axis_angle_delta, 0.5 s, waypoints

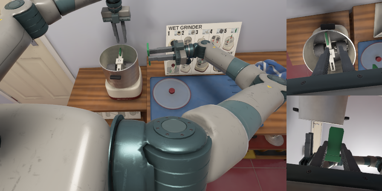R 605 -208 253, -1 100 -7, -100 -1 0, 40. L 725 -50 261, 0 1 -100, 2 -100 -1, 29. Base. Camera 26 -210 767, 55 6 -83, 1 -100 -6

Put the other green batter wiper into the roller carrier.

right position: 0.9 0.2 0.7; rotation: 0.99 -0.05 -0.12 4.2; gripper: 0.1
left position: -9.5 -12.2 10.1; rotation: -0.11 0.38 -0.92 1.0
base: 0.0 0.0 0.0
